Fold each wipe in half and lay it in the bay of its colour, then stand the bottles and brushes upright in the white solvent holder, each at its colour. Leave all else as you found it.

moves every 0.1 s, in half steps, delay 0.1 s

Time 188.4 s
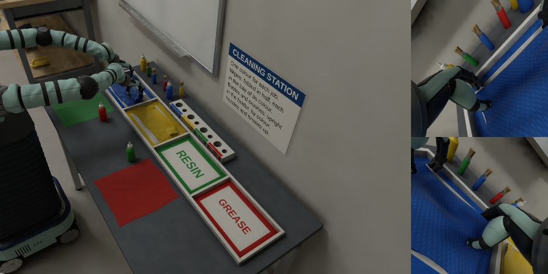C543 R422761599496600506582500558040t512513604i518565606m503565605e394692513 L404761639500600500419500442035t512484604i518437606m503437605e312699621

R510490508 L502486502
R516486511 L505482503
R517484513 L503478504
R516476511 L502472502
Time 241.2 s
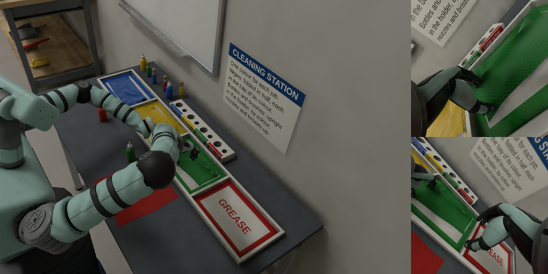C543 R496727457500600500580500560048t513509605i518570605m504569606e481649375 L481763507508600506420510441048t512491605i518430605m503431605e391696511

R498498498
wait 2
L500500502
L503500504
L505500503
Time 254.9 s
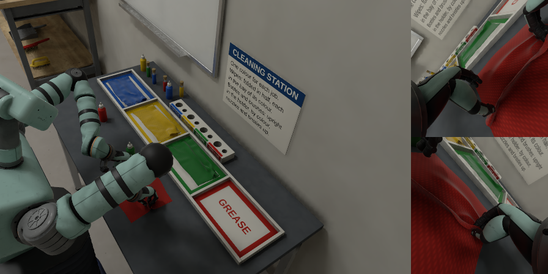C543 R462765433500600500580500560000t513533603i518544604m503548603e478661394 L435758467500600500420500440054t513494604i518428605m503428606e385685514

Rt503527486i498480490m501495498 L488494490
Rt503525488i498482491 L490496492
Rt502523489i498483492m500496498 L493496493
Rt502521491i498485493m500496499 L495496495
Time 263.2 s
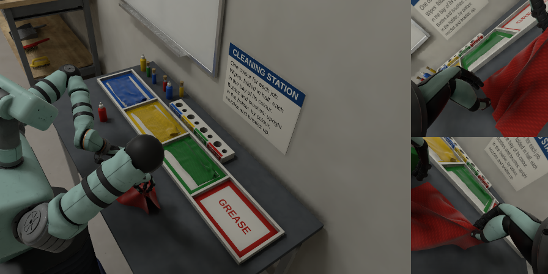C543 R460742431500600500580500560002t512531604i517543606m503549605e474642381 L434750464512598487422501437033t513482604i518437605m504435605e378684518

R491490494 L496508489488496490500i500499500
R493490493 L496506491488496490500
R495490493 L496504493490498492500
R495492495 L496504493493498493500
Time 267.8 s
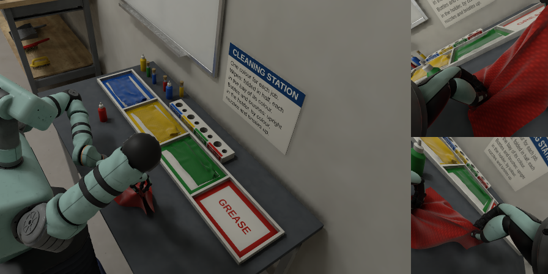C543 R458740429500600500580500560002t512531604i517543606m503549605e473640380 L436764457524594476429500430000t513465603i518455605m503454604e374712516

Lt501486494i499512495m501504498
Lt501489496i500510497m500503499
Lt501491497i500508497m500502499
Lt500493498i499506498
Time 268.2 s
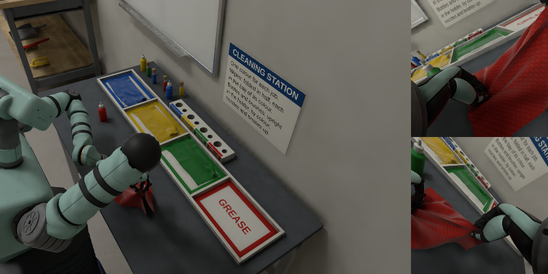C543 R458740429500600500580500560002t512531604i517543606m503549605e473640380 L436764457524594476429500430000t513466603i518456605m504454604e374712516

Lt500495499i499504499m500501500
Lt500496499i500503499
Lt500497499
Lt500498499i500502499
Lt500499500m500500501
L498494498i500501500
L496486501t500499500
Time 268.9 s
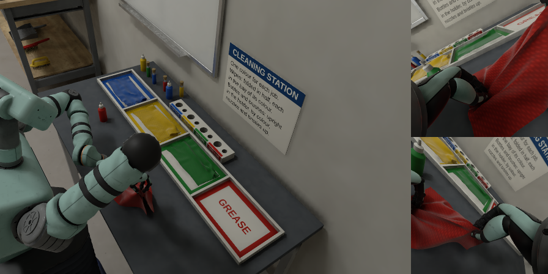C543 R458740430500600500580500560002t512531604i517543606m503549605e473640380 L436764457524594476429500430000t513467604i518456605m503454605e374712516

L496476503
L497468505m500501499
L497468505502502502500
L496470503507502505500
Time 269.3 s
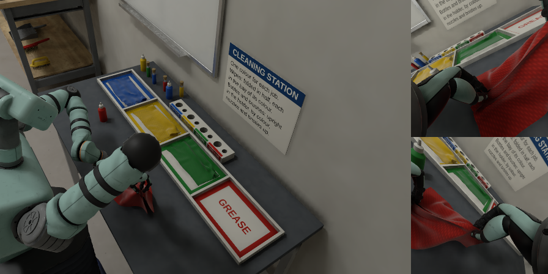C543 R458740430500600500580500560002t512531604i517543606m503549605e473639380 L435759458524594476429500430000t513467604i518456605m503455605e374709517

L496476503507502507500
L498482500508502509500
L500486500508502509500
L500490498507504507500
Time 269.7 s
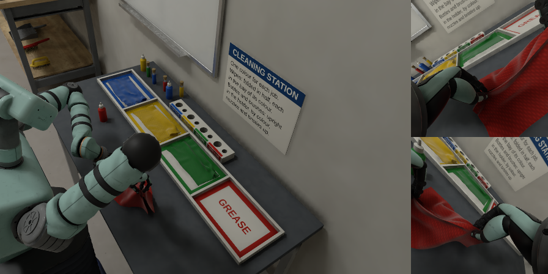C543 R458740430500600500580500560002t512531604i517543606m503549605e473639380 L434755459518596481428500431000t513467604i518456605m503455605e376704517

L498492498507502505500
L498494498505500505500
hold
hold
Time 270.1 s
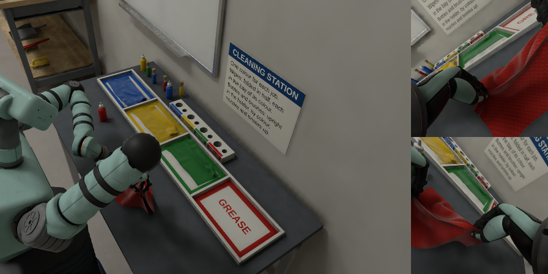C543 R458740429500600500580500560002t512531604i517543606m503549605e473639380 L434754459514598485427500432000t513467604i518456605m503455605e379701516

R500496500 L498490500502502502500
R500494500 L498480502505504503500
R500492498 L501472504505506505500
R502490498 L501464504507506507500
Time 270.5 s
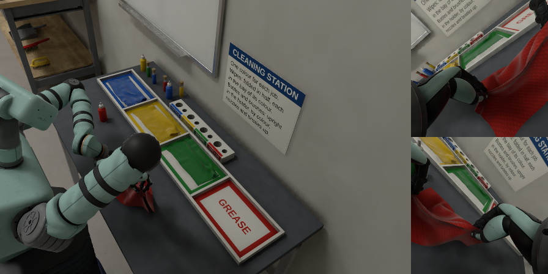C543 R458739430500600500580500560002t512531604i517543606m503549605e472639380 L434751460512598487425500434000t513467604i518456605m503455605e380699517

R504488499 L501460506507506507500
R504486501 L503460505507506507500
R505484503 L503460505507504507500
R507484503 L505460505507504505500
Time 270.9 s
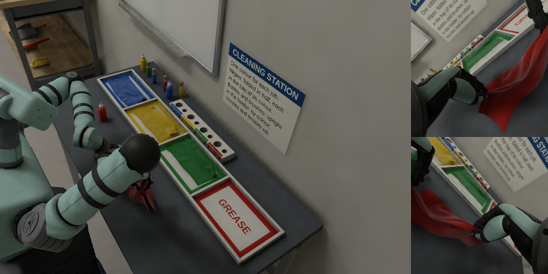C543 R459737430500600500580500560002t512531604i517543606m503549605e472638378 L435743462507599492422500437000t513467604i518456605m503455605e381691517

R506482501 L507460505507504505500
R507478503 L507460507507502505500
R509476504 L507460507507502505500
R509474502 L509462506505502503500
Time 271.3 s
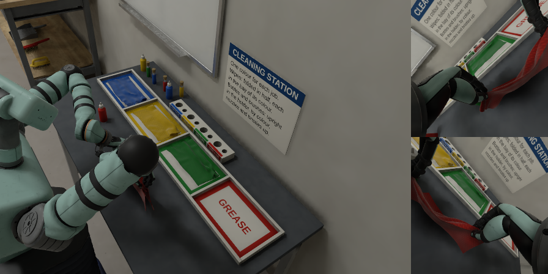C543 R461733431500600501580500560002t512531604i517543606m503549605e472636374 L437735464503600497421500439000t513467604i518456605m503455605e382683516

R509474502 L509466504505502503500
R507478505e492488489 L507472505
R505484503 L505478503502502502500
R502486502 L502484502
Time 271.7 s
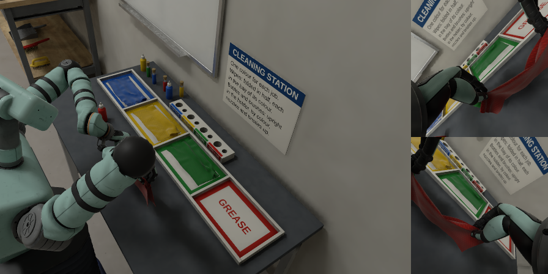C543 R463729432500600500580500560002t512531604i517543606m503549605e470633371 L439729465501600499420500440000t513467604i518456605m503455605e382677515

hold
R500496498
Lt500501500i500497500m500498500
hold
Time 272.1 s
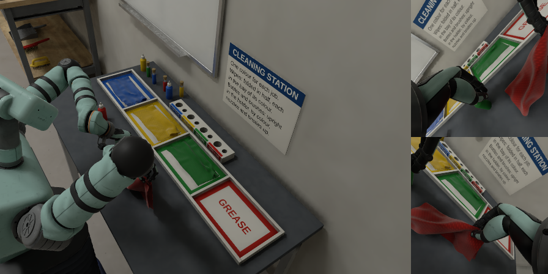C543 R464727432500600501580500560002t512531604i517543606m503549605e470632370 L439727465500600500420500440000t513467604i518457605m503455605e382676515

hold
hold
hold
hold
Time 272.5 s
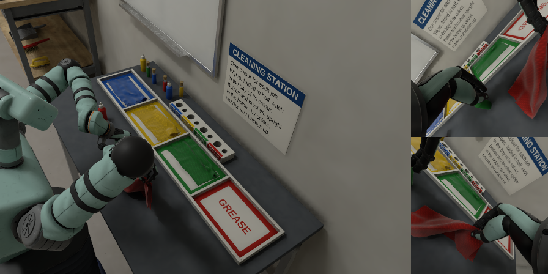C543 R464727432500600500580500560002t512531604i517543606m503549605e470632369 L439727465500600500420500441002t513468604i518454605m503453605e382676515

hold
hold
hold
hold
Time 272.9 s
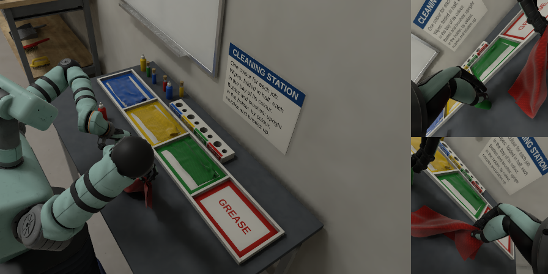C543 R464728432500600500580500560002t512531604i517543606m503549605e470632370 L439727465500600500420500441002t513468604i518454605m503453605e382676515

hold
hold
hold
hold
R500492498 L498494500497500496500t500504500i500496500m500497500
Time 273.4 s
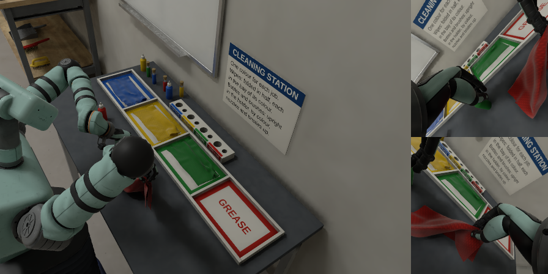C543 R464728432500600500580500560002t512531604i517543606m503549605e470632370 L439727465500600500420500441002t513468604i518454605m503453605e382676515

R500486498 L498492502493500495500t500509500i500491500m500491500
R500482500 L498490502491500494500t500514500i500486500m500486500
R500478500e505502485 L498488502488500490500t500517500i500483500m500484500
R500476500e510506480 L500488500485500489500t500518500i500482500m500483500
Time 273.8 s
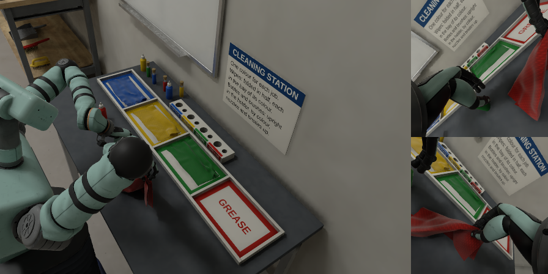C543 R464725432500600500580500560002t512531604i517543606m503549605e469631368 L439726466504600494420500440023t513478604i518443605m503442605e379677517

R502472498e508504478 L500488502485500489500t500518500i500482500m500482500
R504468497e509504476 L500486502483500487500t500519500i500482500m500482500
R504466499e509506476 L498484502478500484500t500518499i500486499m500482500
R504464499e504502477 L498486502478500482500i500490499
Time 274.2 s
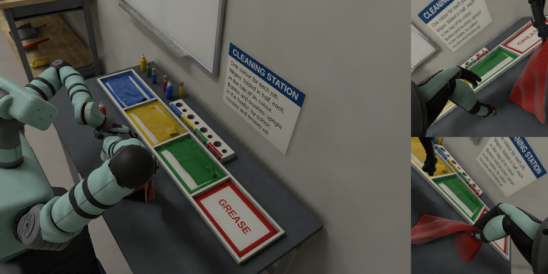C543 R465719432500600501580500560002t512531604i517543606m503549605e471632362 L440724466514597481420500440069t512501605i518419606m503420605e372681520

R504464497 L500486502478500484500t500506499i500494499
R504464497 L501488504478500484500
R504462497e500500480 L500490502478500482500
R504462497e508508480 L500492502476500482500
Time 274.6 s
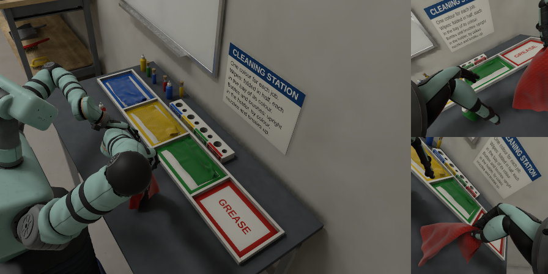C543 R466711432500600501580500560002t512531604i517543606m503549605e470631357 L440721467526590466420501440081t512510603i518411604m503411605e361686523

R504464497e504504481 L500492502476500484500
R505464497 L502494500478500484500
R505464497 L502496500478500482500
R504462497e501502485 L504498497478500482500
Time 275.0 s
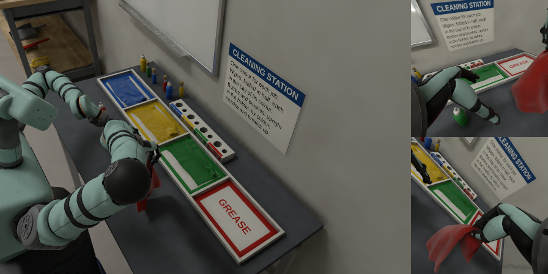C543 R467703432500600501580500560002t512531604i517543606m503549605e471631352 L441720466537579451420500440081t512510603i518411604m503411605e352691524

R504462497e507508486 L505498495478500484500
R505464497e504506487 L507498493476500484500
R505464495 L509498492476500482500
R505464495e502504489 L510498490478500482500
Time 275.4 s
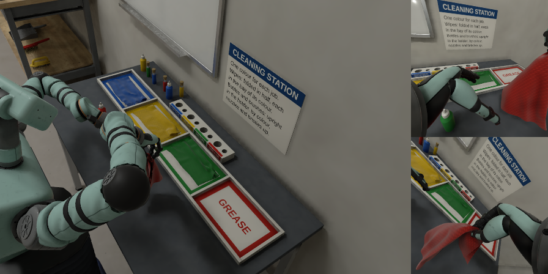C543 R469696432500600501580500560002t512531604i517543606m503549605e471632348 L443719465546564438420500440081t512510603i518411604m503411605e346698524

R505464495e506508491 L510498488478500484500
R505466495e505506493 L512500487478500484500
R505470495 L512500487481500485500
R504472497 L510498488483500487500
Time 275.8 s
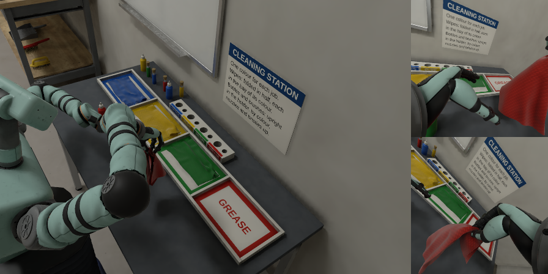C543 R470689431500600500580500560002t512531604i517543606m503549605e471633345 L446719463553547429420500441081t512510603i518411604m503411605e344708522

R503476495 L508500488485500489500
R501480496e506508499 L506500491488500492500
R502482498e508510500 L505498493491500494500
R502486498e504504501 L505498493493500493500
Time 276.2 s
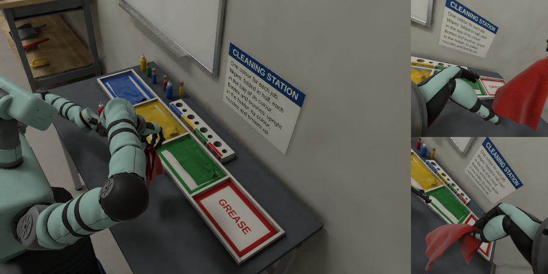C543 R471684431500600501580500560002t512531604i517543606m503549605e471633343 L448719461555535425419500441081t512510603i518411604m503411605e344717520

R502488498 L503498495495498495500
hold
R497496496
hold
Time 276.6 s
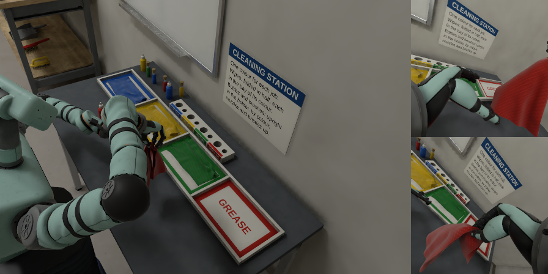C543 R471683430500600500580500560002t512531604i517543606m503549605e471633343 L449719460557531424420500440081t512510603i518411604m503411605e344721518

hold
hold
hold
hold
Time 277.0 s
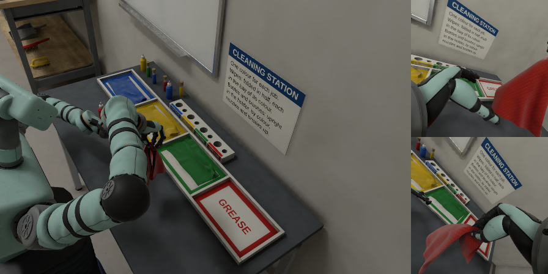C543 R471683430500600500580500560002t512531604i517543606m503549605e471633343 L449719460557531424420500440081t512510603i518411604m503411605e344721518

hold
hold
hold
hold
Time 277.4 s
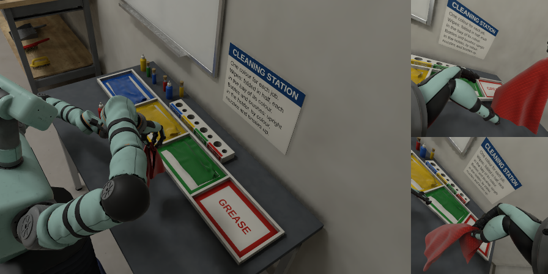C543 R471683430500600500580500560002t512531604i517543606m503549605e471633343 L449719460557531424420500440081t512510603i518411604m503411605e344721518

hold
hold
hold
hold
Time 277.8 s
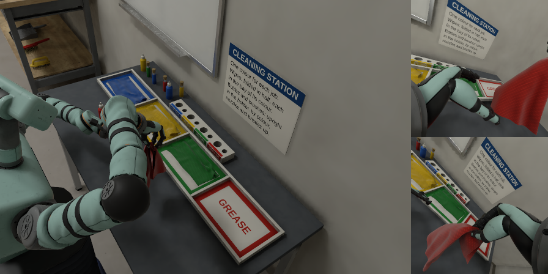C543 R471683430500600500580500560002t512531604i517543606m503549605e471633343 L449719460557531424420500440081t512510603i518411604m503411605e344721518

hold
hold
hold
hold
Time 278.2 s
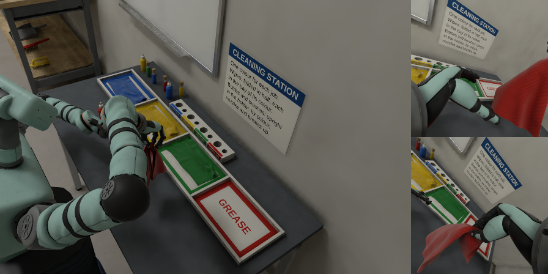C543 R471683430500600500580500560002t512531604i517543606m503549605e471633343 L449719460557531424420500440081t512510603i518411604m503411605e344721518

hold
R500496498500506500500
R500496498500510500500
R498498500500514500500
